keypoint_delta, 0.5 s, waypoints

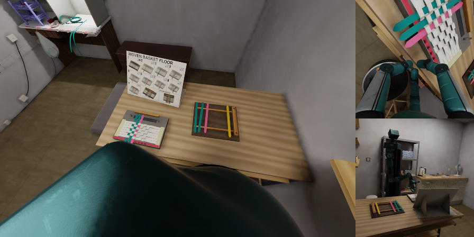R -242 713 217, 12 85 51, 95 -25 20, 11, tips 0 -14 152, 12 7 153, -12 7 152. Base. Head 44 58. Camera 766, 0 85 53, 100 0 0

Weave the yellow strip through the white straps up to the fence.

R621500518505496507514493505t500498500i502501500m498501500 B500500500
